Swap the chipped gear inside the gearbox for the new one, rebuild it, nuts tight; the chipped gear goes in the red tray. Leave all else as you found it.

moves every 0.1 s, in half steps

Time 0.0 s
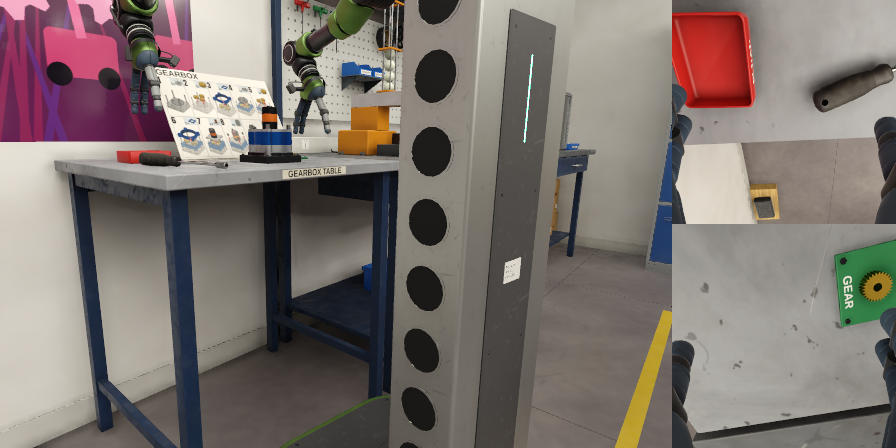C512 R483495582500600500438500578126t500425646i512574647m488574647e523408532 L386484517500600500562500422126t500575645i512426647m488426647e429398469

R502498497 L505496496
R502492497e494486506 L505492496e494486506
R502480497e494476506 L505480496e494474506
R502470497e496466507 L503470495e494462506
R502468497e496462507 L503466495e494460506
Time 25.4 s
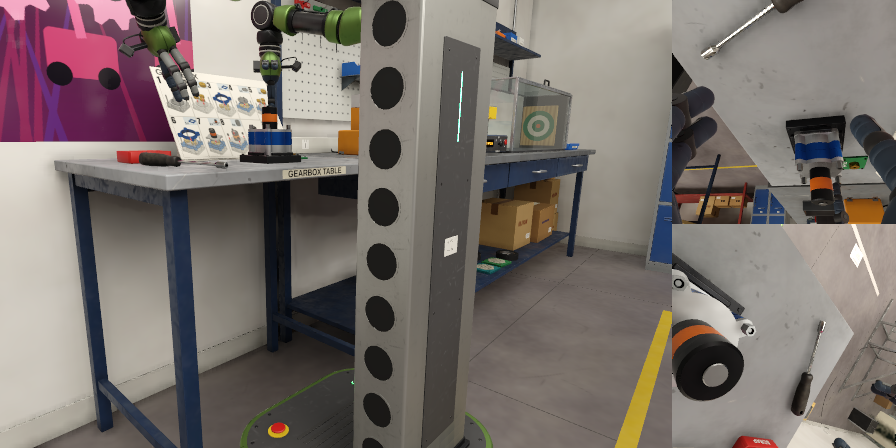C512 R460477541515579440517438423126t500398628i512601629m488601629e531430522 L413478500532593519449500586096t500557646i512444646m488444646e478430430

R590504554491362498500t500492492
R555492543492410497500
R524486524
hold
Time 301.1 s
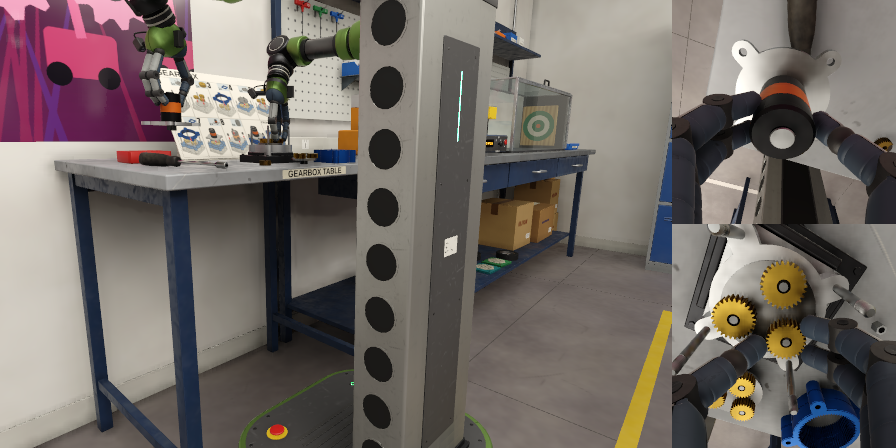C512 R460500552500600504518496598023t500479645i512520647m488519647e535432520 L410482487500600500547500588033t500526645i512477646m488475646e477431429

R501448498t500499500m500502500
R506438492500506500500i500501500
R519436479500516500500i500501500
R539448460497532500500
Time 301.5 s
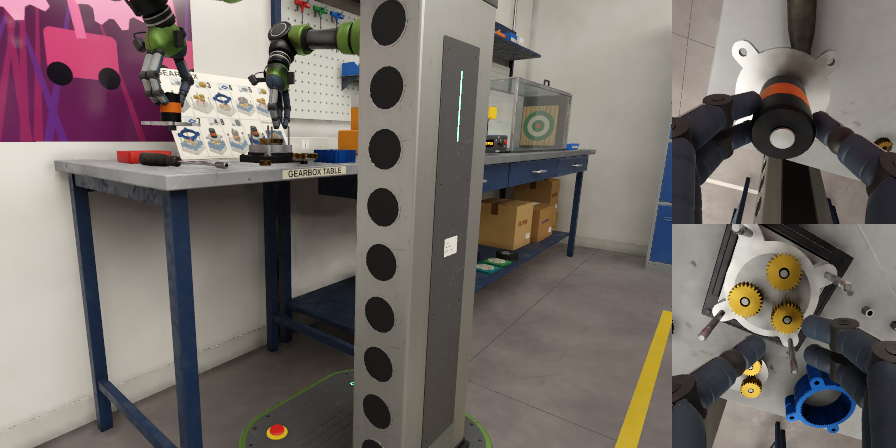C512 R461490550500600504523496597026t500478645i512521647m488521647e537432518 L410482487500600500547500588033t500526645i512477646m488475646e477431429

R559466437497548500500
R576486420496558502500t500499501
R583502410496566502500
R578522417496562502500
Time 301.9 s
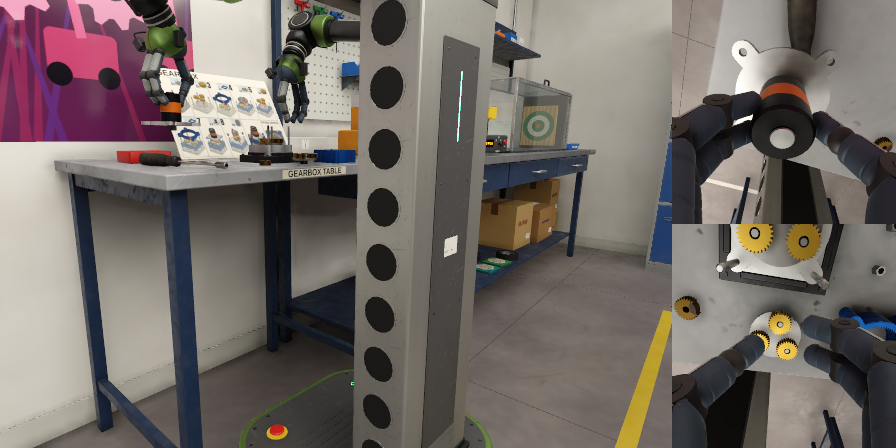C512 R473488538501600502553498585027t500477646i512521647m488521647e553431508 L411482487500600500547500588033t500526645i512477646m488475646e477431429

R559550437496550502500
R538570461496532502500
R519578482499516502500
R509566492
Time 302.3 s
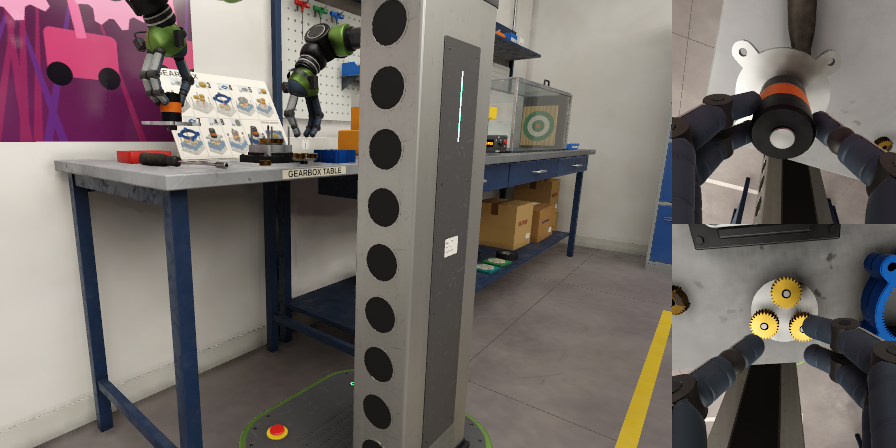C512 R479499531500600500567500574027t500477646i512521647m488521647e565428502 L411482487500600500547500588033t500526645i512477646m488475646e477431429

R504540498
hold
hold
hold
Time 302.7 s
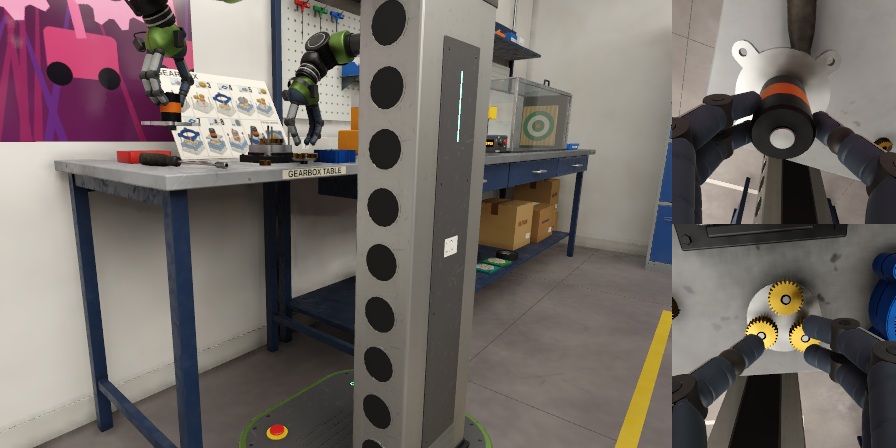C512 R479502531500600500567500574027t500477646i512521647m488521647e565428502 L410482487500600500547500588033t500526645i512477646m488475646e477431429

R501500498t500498500i500503500m500503500
Rt500489500i500511500m500511500
Rt500481500i500519500m500519500
Rt500481500i500520500m500519500
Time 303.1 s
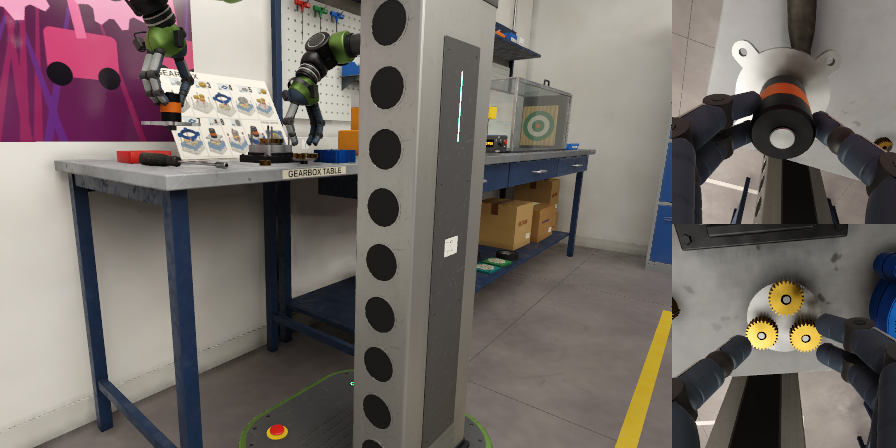C512 R479502531500600500567500574053t500464646i512534647m488534647e565428502 L410482487500600500547500588033t500526645i512477646m488475646e477431429

hold
Rm500507500
hold
Ri500501500
R501500498
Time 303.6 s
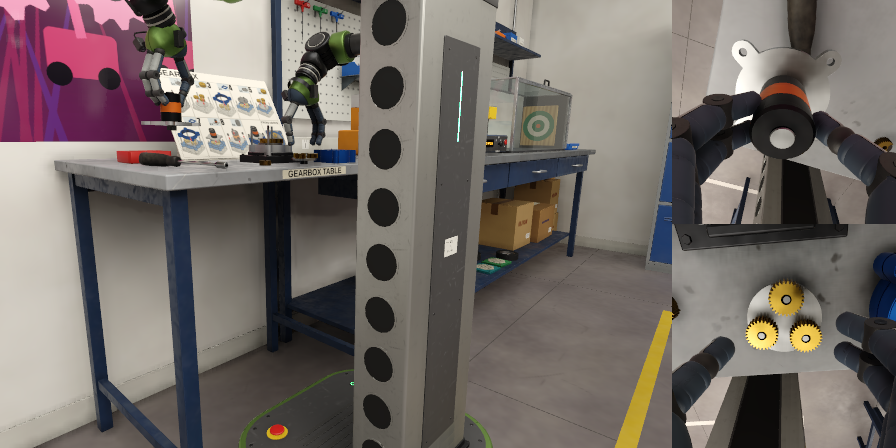C512 R479502531500600500567500574071t500456646i512544647m488544647e565429502 L411482487500600500547500588033t500526645i512477646m488475646e477431429

R501516498500502500500
R501532498
R501548498
R501552498
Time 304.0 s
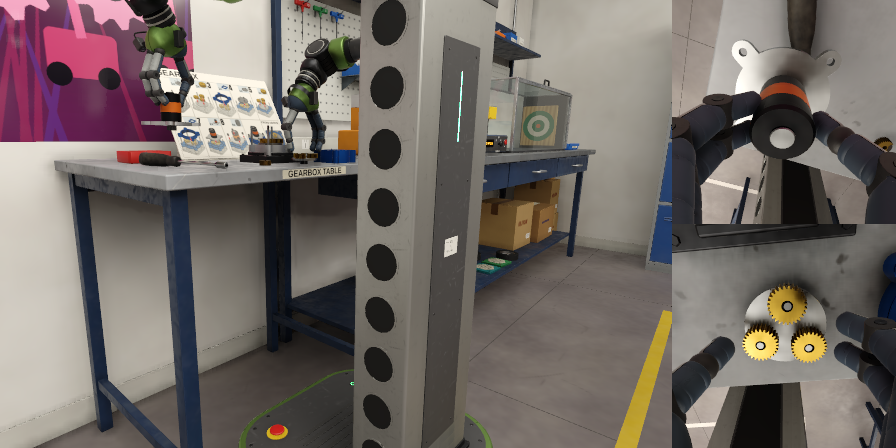C512 R479507531500600500568500573071t500455646i512544647m488544647e564429503 L410482487500600500547500588033t500526645i512477646m488475646e477431429

R501546498
R503538500
R503524500
hold
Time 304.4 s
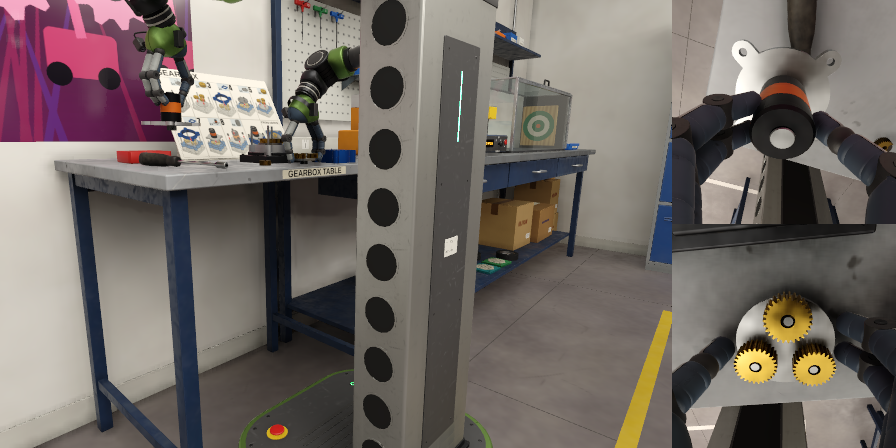C512 R479513531500600500568500573071t500455646i512544647m488544647e562429504 L410482487500600500547500588033t500526645i512477646m488475646e477431429

hold
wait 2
Rt500504500i500495500m500495500
hold
Rt500504500m500495500
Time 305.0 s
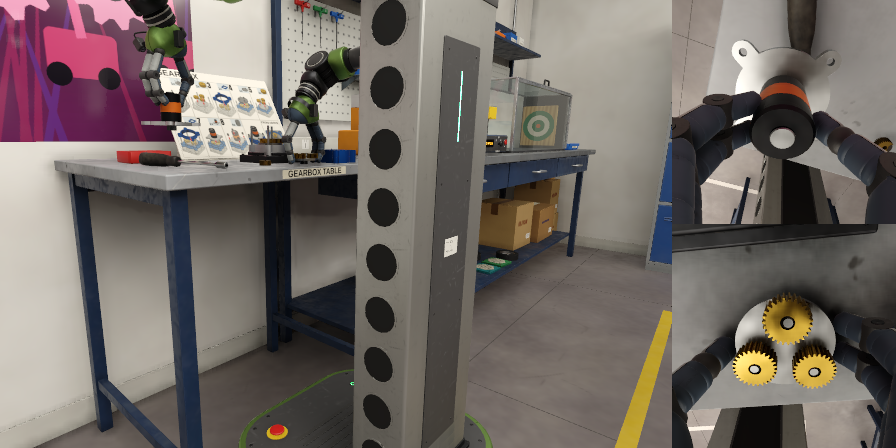C512 R479514531500600500568500573066t500458646i512541647m488541647e562429504 L410482487500600500547500588033t500526645i512477646m488475646e477431429

Rt500505500i500495500m500495500
Rt500500499i500500499m500499500
Rt500505499i500496499m500496499
Rt500512498i500491499m500491499
Rt500518497i500487499m500487498
R501494498m500487498
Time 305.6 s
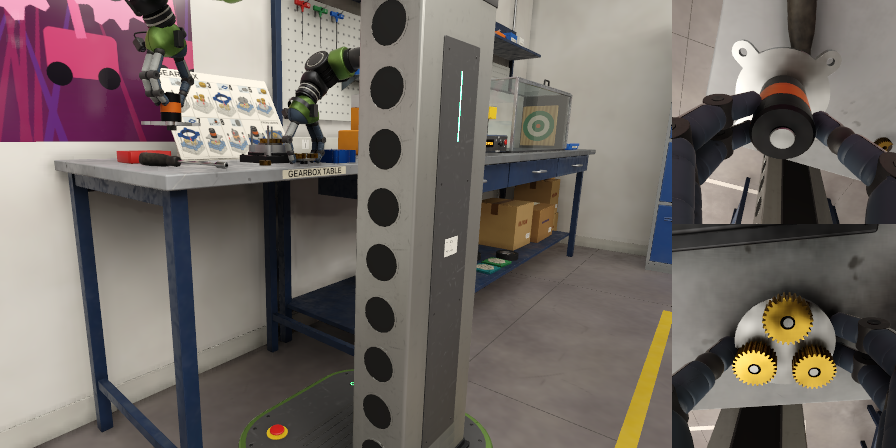C512 R479514531500600500568500573061t500461645i512539646m488538647e562429504 L410482487500600500547500588033t500526645i512477646m488475646e477431429

R501484498t500518497i500485498m500485498
R501470498t500517497
R500456500
R501440498
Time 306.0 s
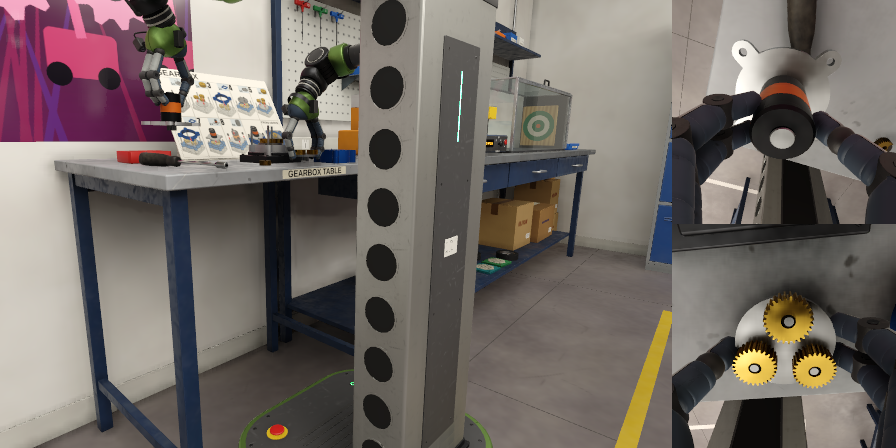C512 R479510531500600500568500573060t500461645i512539647m488538647e563429503 L410482487500600500547500588033t500526645i512477646m488475646e477431429

R503424500
R503412500
R503404500
R495404503
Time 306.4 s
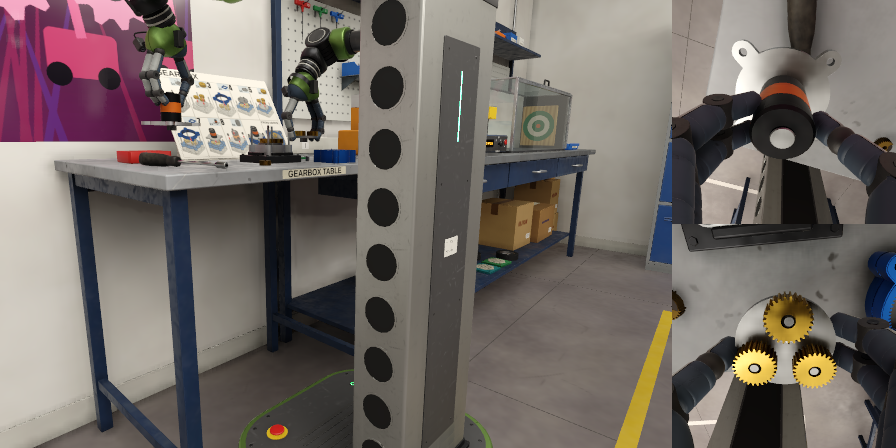C512 R479498531500600500568500573060t500461645i512539647m488538647e565428502 L410482487500600500547500588033t500526645i512477646m488475646e477431429

R480414515500496500500
R460434532500494500500
R436462552500490500500
R421484562500488500500
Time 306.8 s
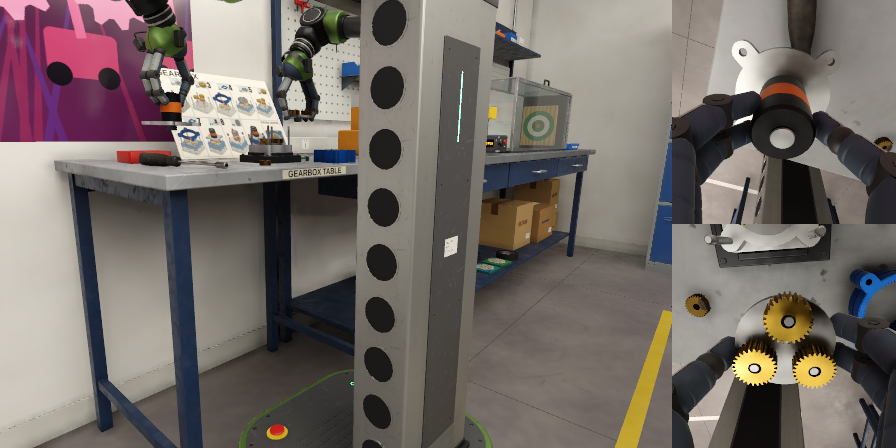C512 R474486535500600500566500575060t500461645i512539647m488538647e560430505 L411482487500600500547500588033t500526645i512477646m488475646e477431429

R417496567500486500500
R423500562500486500500
R434498552500488500500
R448498540500490500500
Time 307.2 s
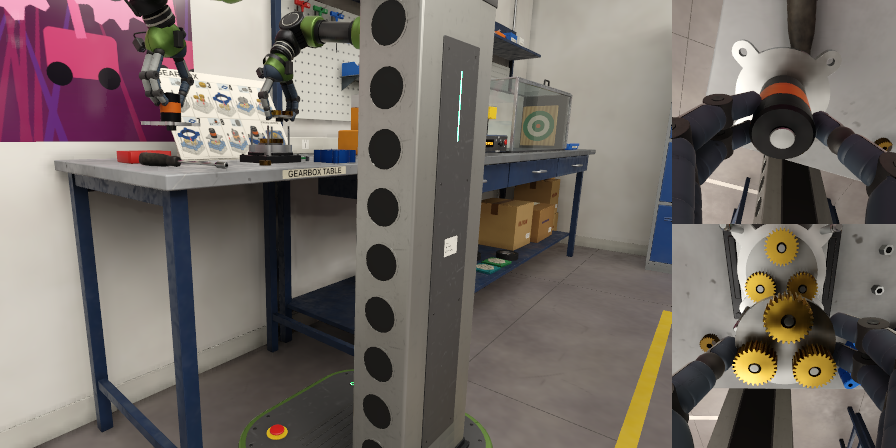C512 R461486546500600500560500580060t500461645i512539647m488538647e545432514 L410482487500600500547500588033t500526645i512477646m488475646e477431429

R461498530500492500500
R476498521
R486498512
hold
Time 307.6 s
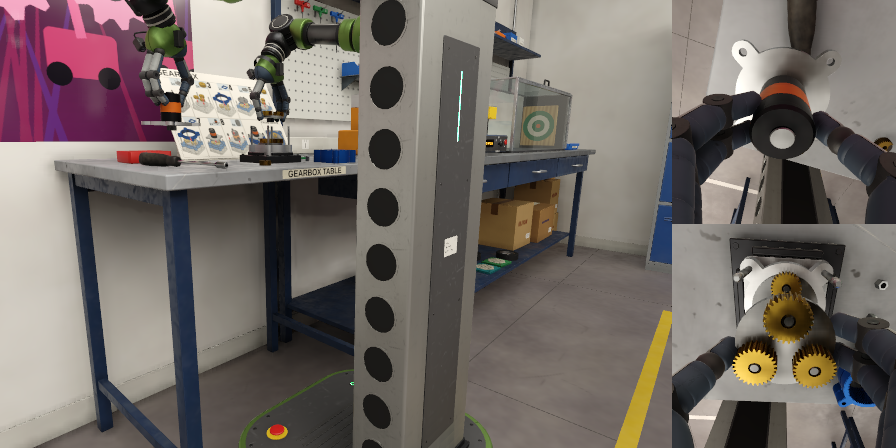C512 R455486550500600500557500582060t500461645i512539647m488538647e538432518 L410482487500600500547500588033t500526645i512477646m488475646e478431429

hold
hold
R503496500
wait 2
R503498500
R501504498
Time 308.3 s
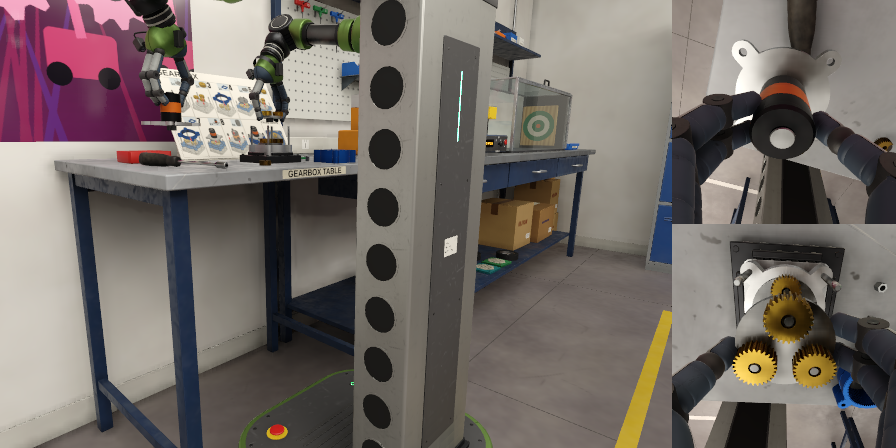C512 R455486550500600500557500582060t500461645i512539647m488538647e538432518 L410482487500600500547500588033t500526645i512477646m488475646e477431429

R502508497502500501500
R502512497
R504512498
R503512500500500503500
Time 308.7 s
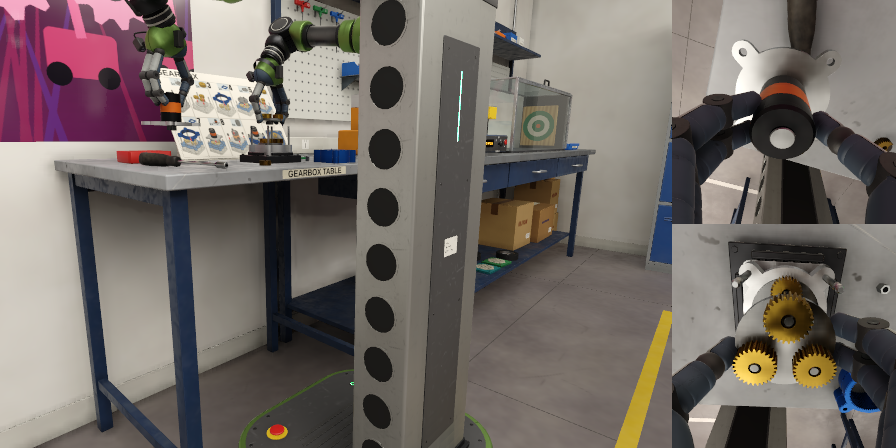C512 R455488550500600501557500582060t500461645i512539647m488538647e538432518 L410482487500600500547500588033t500526645i512477646m488475646e477431429

R503512500
R503512500502500501500
R504512498502500501500
R504512498
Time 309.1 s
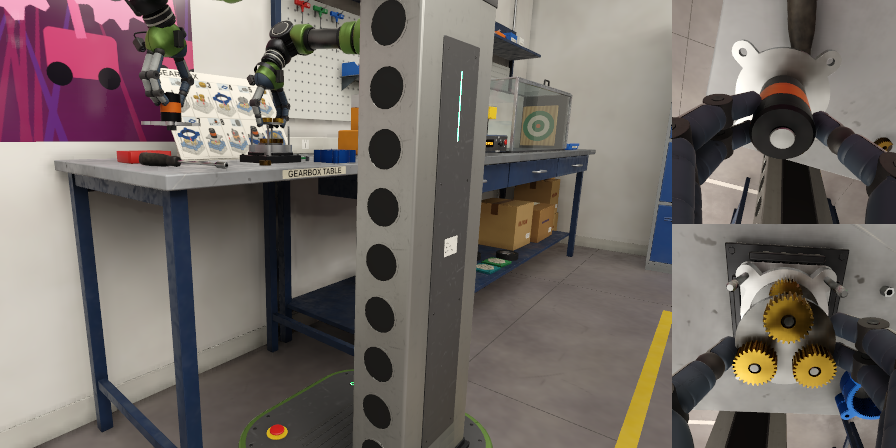C512 R455491550499600501557500582060t500461645i512539647m488538647e538432517 L410482487500600500547500588033t500526645i512477646m488475646e477431429

R502512497502500501500
R501512498
R501512498502500501500
R503512500
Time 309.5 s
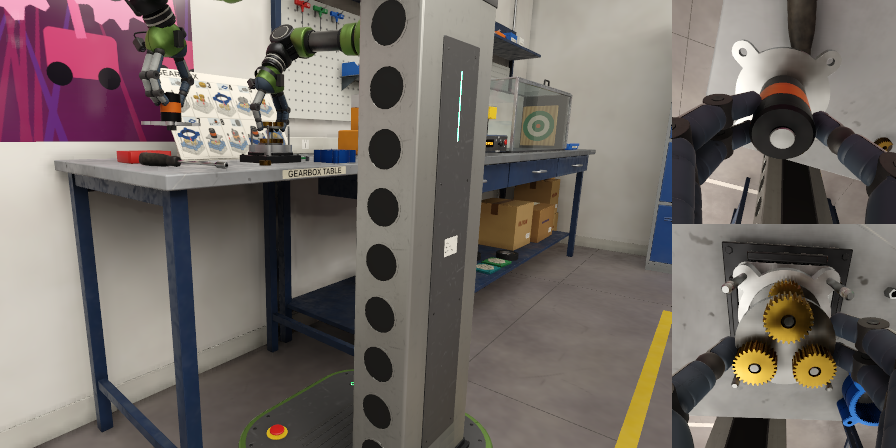C512 R455494550499600502557500582060t500461645i512539647m488538647e539432517 L410482487500600500547500588033t500526645i512477646m488475646e477431429

R503512500
R503512500
R501512498
R501512498
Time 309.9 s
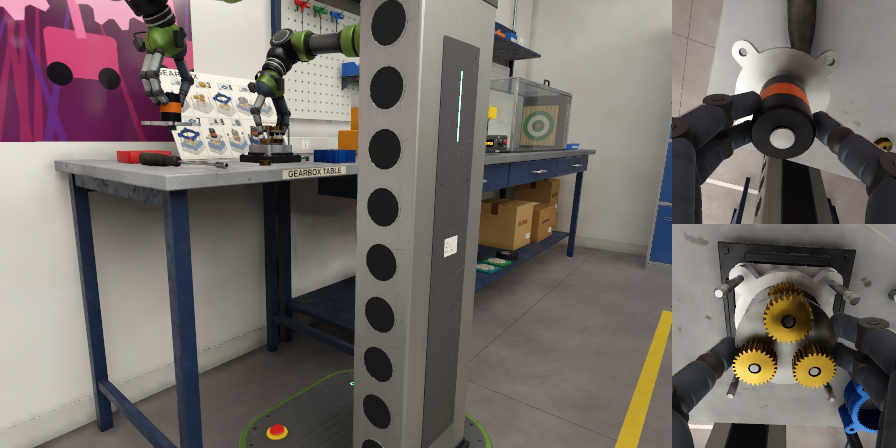C512 R455496550498600502557500582060t500461645i512539647m488538647e539432517 L410482487500600500547500588033t500526645i512477646m488475646e477431429

R501512498
R501512498
R501512498
R501512498
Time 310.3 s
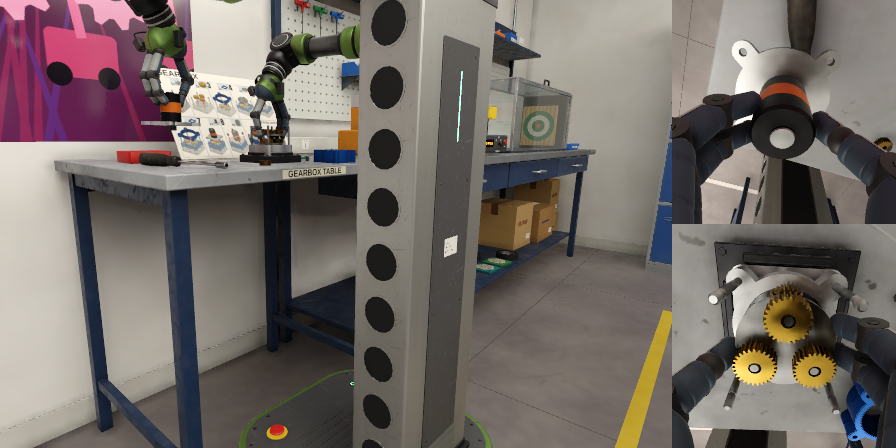C512 R455499550498600502557500582060t500461645i512539647m488538647e538432517 L410482487500600500547500588033t500526645i512477646m488475646e477431429

R503510500
hold
hold
hold
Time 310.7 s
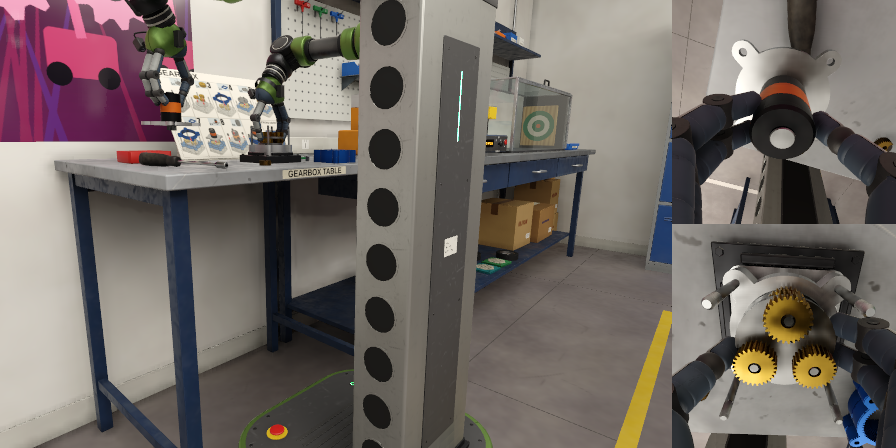C512 R455500550498600502557500582060t500461645i512539647m488538647e538432518 L410482487500600500547500588033t500526645i512477646m488475646e477431429

R501500498t500513498i500489498m500489498
Rt500504500i500496500m500496500
Rt500499500i500501500m500501500
Rt500498500i500502500m500502500
Rt500497500i500503500m500503500
hold
Rt500498500i500502500m500502500
Ri500501500
R504496498t500499500
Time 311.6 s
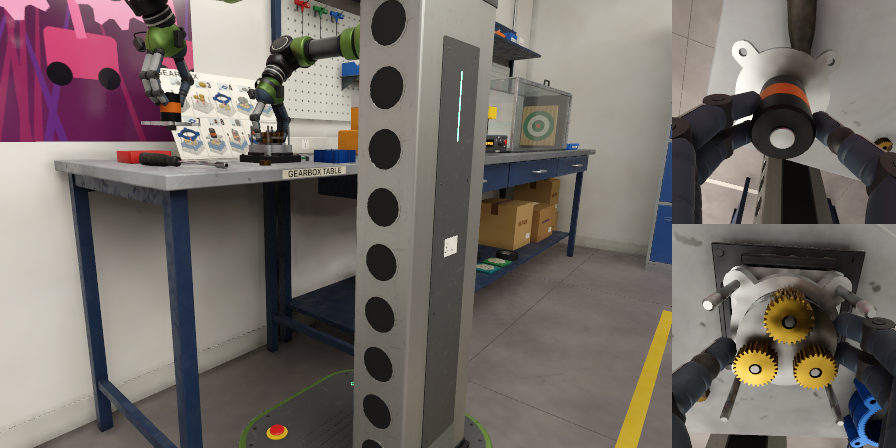C512 R455500550498600502557500582068t500457645i512543647m488542647e538432518 L410482487500600500547500588033t500526645i512477646m488475646e477431429

R504486498
R503472500
R503452500
R506434499
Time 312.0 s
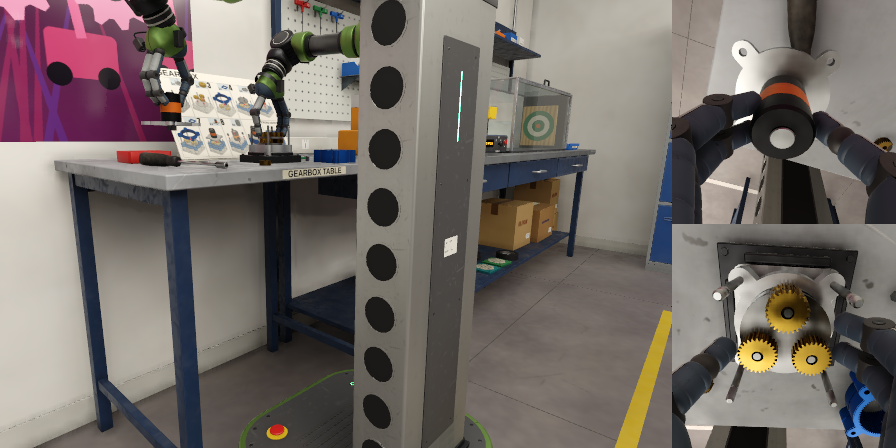C512 R455495550498600502557500582068t500457645i512543647m488542647e539432517 L410482487500600500547500588033t500526645i512477646m488475646e477431429

R523428500500502500500
R546432503500504500500
R581454507498508499500
R611476511498510499500
